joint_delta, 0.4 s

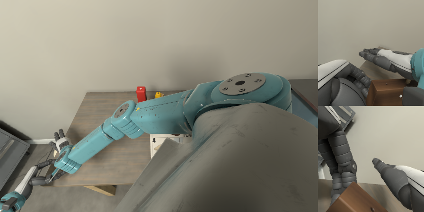R joints 60 -2 -100 49 2 -60 109, 594 -15 12, 33 -1 -94, 92 -23 32, 30, tips 56 104 74, 27 145 95, 5 153 102. L joints 40 19 -48 51 110 -41 -21, 526 50 39, -25 -78 -57, -95 30 0, 35, tips 15 -22 124, 21 -72 126, 4 -72 125. Torso joints 376. Base. Head -55 49. Camera 88 -64 629, 37 -53 -76, -82 -57 0

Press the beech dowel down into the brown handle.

R449460531405418537524501t500500500i500500500m500500501 L505495503487503494494501t500500500i499500500m500500500 T499 B500500500
